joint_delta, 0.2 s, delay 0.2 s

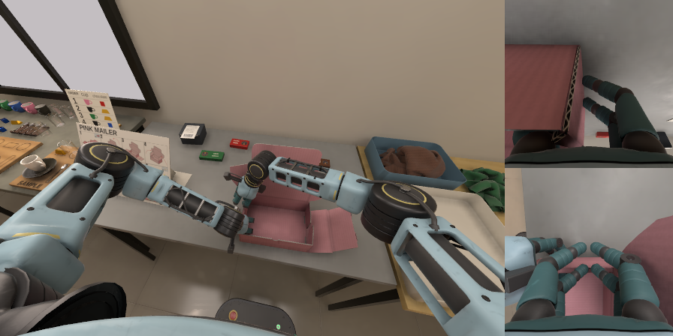R joints 71 2 -95 67 83 -59 63, 465 127 906, 1 35 -94, 100 3 2, 4, tips 19 -11 131, 19 10 131, -19 11 131, -19 -8 130. L joints 77 33 -125 113 34 -62 17, 401 118 827, 38 1 -92, -3 100 0, 6, tips 19 -2 126, 19 -25 130, -19 -24 129, -19 -3 126. Torso joints 785. Base. Camera 126 17 1483, 65 12 -75, 19 -98 0

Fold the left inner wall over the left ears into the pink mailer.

R514520512531507476508501t500501500i500500500m500508503r500487504 L502503498507498496501494t500499499i500504500m500510497r500493496 T499 B500500500
